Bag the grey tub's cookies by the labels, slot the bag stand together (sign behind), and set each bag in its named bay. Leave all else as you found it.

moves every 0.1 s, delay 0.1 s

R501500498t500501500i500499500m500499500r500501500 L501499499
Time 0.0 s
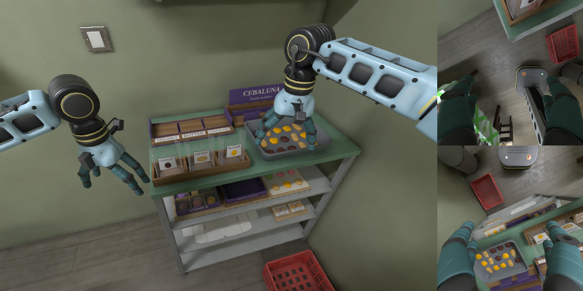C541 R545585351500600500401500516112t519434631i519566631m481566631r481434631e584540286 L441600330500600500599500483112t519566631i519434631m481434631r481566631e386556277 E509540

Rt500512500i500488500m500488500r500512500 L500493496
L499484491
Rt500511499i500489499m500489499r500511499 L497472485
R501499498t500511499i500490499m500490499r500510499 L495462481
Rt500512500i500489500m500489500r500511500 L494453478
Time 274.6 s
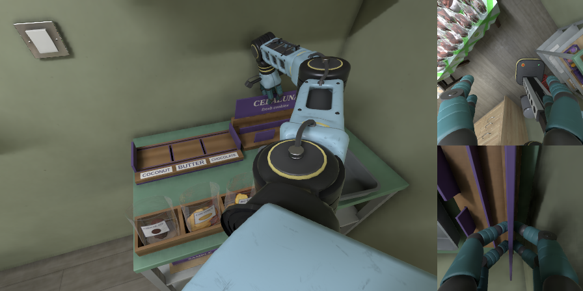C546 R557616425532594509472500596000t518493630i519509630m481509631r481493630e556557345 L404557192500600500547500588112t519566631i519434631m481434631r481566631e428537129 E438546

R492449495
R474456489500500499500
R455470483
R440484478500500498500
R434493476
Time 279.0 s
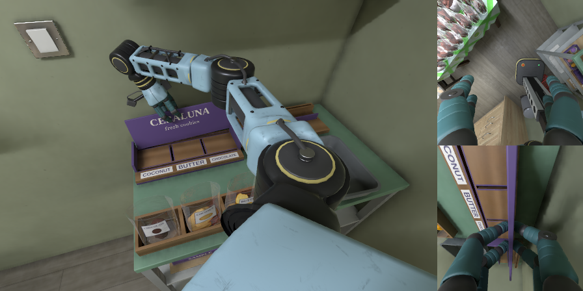C546 R465611389540591505472507596000t518494630i519509630m481508631r481493630e511560350 L404557192500600500547500588112t519566631i519434631m481434631r481566631e429537129 E438546

hold
R501501499
R501503499
R501504500
R500502502500501500500
R500500503500502500500
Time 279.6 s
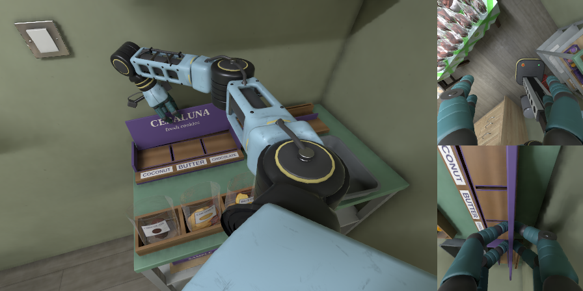C546 R465612389540592505472507596000t518493630i519509630m481508631r481493630e510560350 L404557192500600500547500588112t519566631i519434631m481434631r481566631e429537129 E438546

R499499503500503500500
R500500501501502500500
R500501499502500501500
R501503497502499502500
R502504496502499503500
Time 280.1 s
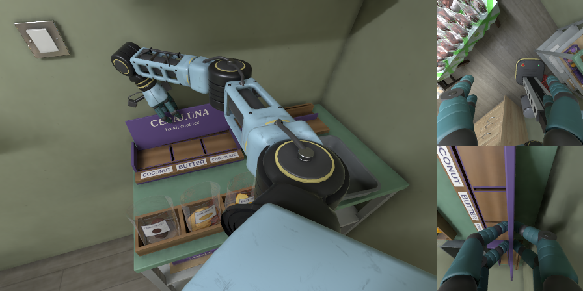C546 R464613390540592505473507596000t518493630i519508630m481509631r481493630e509560350 L404557192500600500547500588112t519566631i519434631m481434631r481566631e429537129 E438546

R502505496502500503500
R502505496502500503500
R503505496502500504500
R504504496
R504503498501499503500
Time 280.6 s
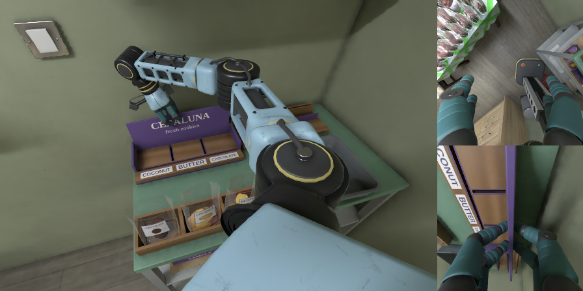C546 R465615389535593508472503596000t518493630i519509630m481509631r481493630e514561351 L404557192500600500547500588112t519566631i519434631m481434631r481566631e429537129 E438546

R504502498501499502500
R503502498502499502500
R503503497
R502504498
R502504499
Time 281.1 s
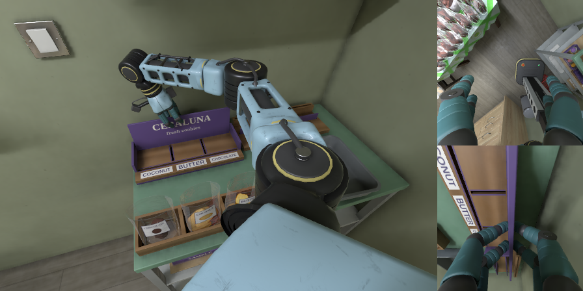C546 R466617388532594510471500596000t518493630i519509630m481509631r481493630e518562352 L404557192500600500547500588112t519566631i519434631m481434631r481566631e429537129 E438546

R501504499
R501504499
hold
hold
hold
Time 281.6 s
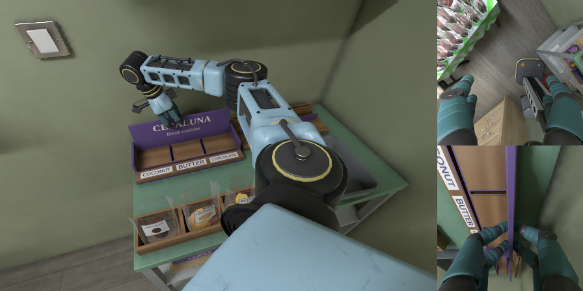C546 R465618389532594510471500596000t518493630i519509630m481508631r481493630e518562352 L404557192500600500547500588112t519566631i519434631m481434631r481566631e428537130 E438546

R501501500
R501499500t500518491i500472482m500470481r500527483
Rt500506497i500490495m500489495r500510495
R501499500t500499500i500501500m500501500r500499500
Rt500497500i500503500m500503500r500497500
Rt500495500i500505500m500505500r500496500
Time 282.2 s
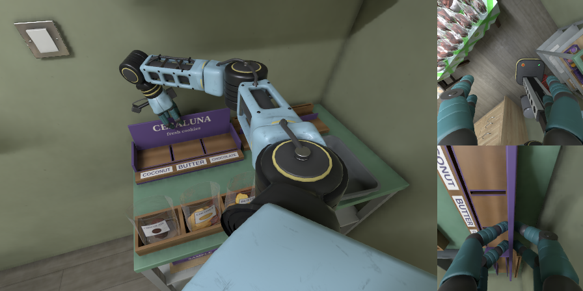C546 R466617388533594510471500596004t518491631i519511631m481511631r481491631e518562352 L404557192500600500547500588112t519566631i519434631m481434631r481566631e429537129 E438546

Rt500489500i500510500m500509500r500489500
Rt500491500i500508500
Ri500504500m500505500r500493500
Rr500498500
hold
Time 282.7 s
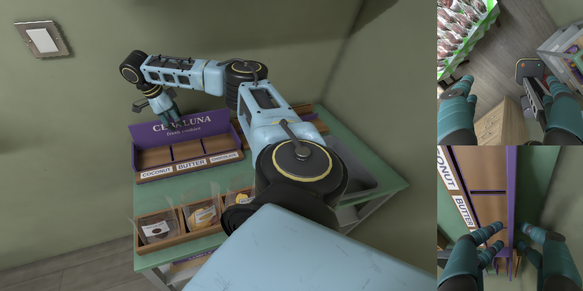C546 R466617388533594510471500596022t518481631i519519630m481519631r481481631e518562352 L404557192500600500547500588112t519566631i519434631m481434631r481566631e429537129 E438546

hold
hold
R501487499
R502475499
R505463500
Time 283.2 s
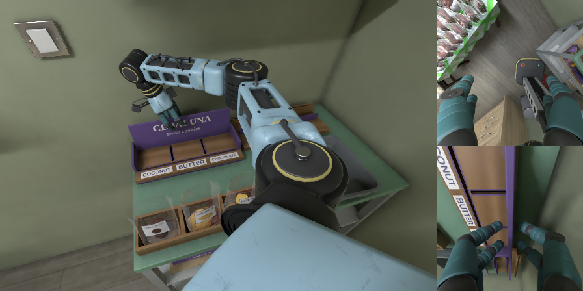C546 R466614388532594510471500596022t518481631i519519630m481519631r481481631e518561352 L404557192500600500547500588112t519566631i519434631m481434631r481566631e429537129 E438546

R512460502500500501500
R528470506499501502500
R544485510498501504500
R558498513498501505500
R565504515498500506500
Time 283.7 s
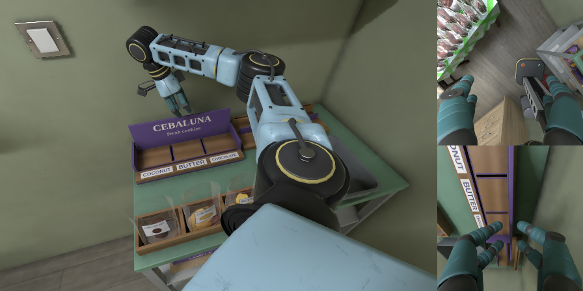C546 R478604391529595508472500596022t518481631i519519630m481519631r481481631e531558352 L404557192500600500547500588112t519566631i519434631m481434631r481566631e429537129 E438546

R567506516498500506500
R568507516498500506500
R567507515498500506500
R567506515498500506500
R567506515498500506500
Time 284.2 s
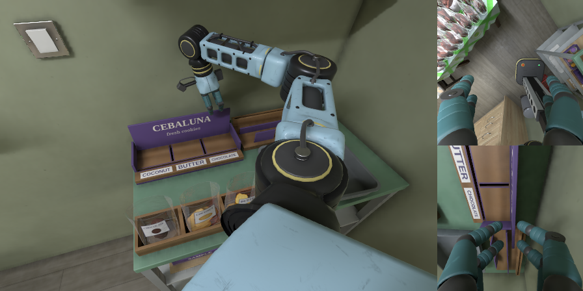C546 R502607397521598506471500596022t518481631i519519630m481519631r481481631e550557348 L404557192500600500547500588112t519566631i519434631m481434631r481566631e428537129 E438546

R568506515498500506500e540498480
R568507515498501506500e536500479
R568507515498501507500
R567507515499501507500
R567507515499500506500
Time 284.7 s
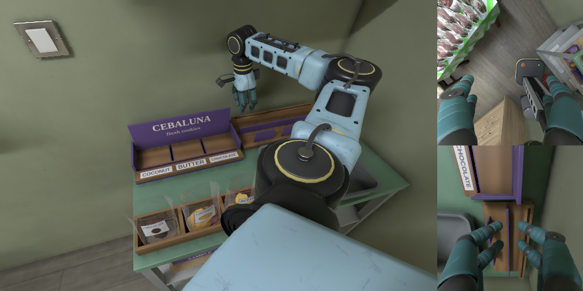C546 R529610404511599503472500596022t518481631i519519630m481519631r481481631e566556340 L404556192500600500547500588112t519566631i519434631m481434631r481566631e428537129 E438546

R567506515499500506500
R566506515499500506500
R562509514499500505500
R555512512499500504500
R540518508499500503500
